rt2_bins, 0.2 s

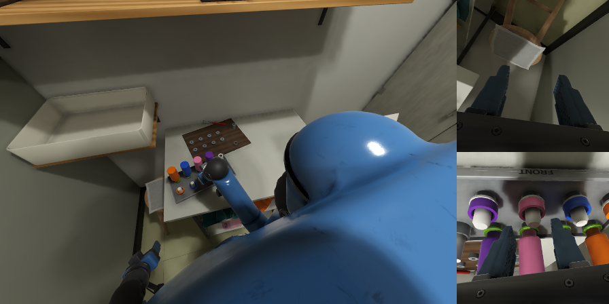R 435 -176 875, 50 3 -87, -6 100 0, 46. L 326 163 796, 56 -12 -82, 1 99 -14, 58. Base. Head -38 52. Camera 89 -46 1512, 48 -38 -79, -62 -78 0

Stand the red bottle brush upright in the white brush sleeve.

0 126 110 141 129 129 134 131 128 128 128 128 128 128 98 128 128 128 128 128
